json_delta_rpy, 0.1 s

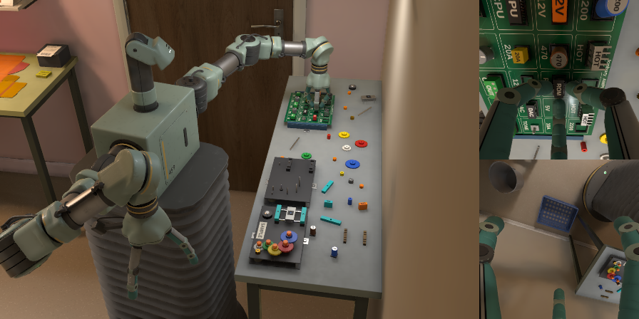R 285 -442 321, 0 0 -100, 0 100 0, 142, tips 0 -82 147, 71 41 147, -71 41 147. L 304 736 36, -1 -3 -100, 75 66 -2, 20, tips 0 19 146, 17 -9 146, -14 -8 146. Base. Camera 789 -1107 1164, -33 74 -59, 92 38 -4

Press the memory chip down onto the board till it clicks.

{"left": {"position": {"x": 0.0, "y": 0.1, "z": 2.6}, "grip": 0.11, "thumb": {"thumb_x": 0.0, "thumb_y": -2.3, "thumb_z": -1.0}, "index": {"index_x": -3.7, "index_y": 2.7, "index_z": -1.9}, "middle": {"middle_x": 3.6, "middle_y": 2.8, "middle_z": -2.0}}}
